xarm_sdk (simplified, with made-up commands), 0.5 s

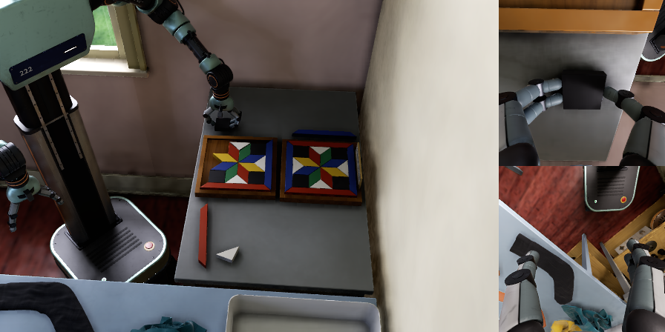R 261 -243 170, 0 0 -100, 0 100 0, 126, tips 0 -75 146, 12 74 147, -12 74 147. L 249 501 11, 0 0 -100, -76 -65 0, 55, tips 0 38 136, 12 -34 134, -12 -34 133. Base. Camera 1350 -403 1402, -48 45 -75, 69 72 -1
right.set_servo_cartesian([261.5, -243.1, 170.1, -180.0, -0.1, -180.0])
right.set_gripper_position(850)
right.move_thumb(0.0, -74.9, 145.6)
right.move_index(11.5, 73.6, 146.7)
right.move_middle(-11.5, 73.6, 146.7)
left.set_servo_cartesian([248.7, 501.0, 11.5, 179.9, 0.1, -49.4])
left.set_gripper_position(372)
left.move_thumb(0.0, 38.2, 136.5)
left.move_index(11.5, -34.1, 133.7)
left.move_middle(-11.5, -33.9, 133.4)
base.move(0.0, 0.0, 0.0)

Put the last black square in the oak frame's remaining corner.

right.set_servo_cartesian([261.3, -243.0, 170.1, -180.0, -0.1, -180.0])
left.set_servo_cartesian([250.4, 498.7, 38.7, 179.9, 0.1, -49.4])
left.set_gripper_position(248)
left.move_thumb(0.0, 30.4, 134.1)
left.move_index(11.5, -27.4, 130.5)
left.move_middle(-11.5, -27.3, 130.2)
base.move(0.1, 0.1, 0.0)
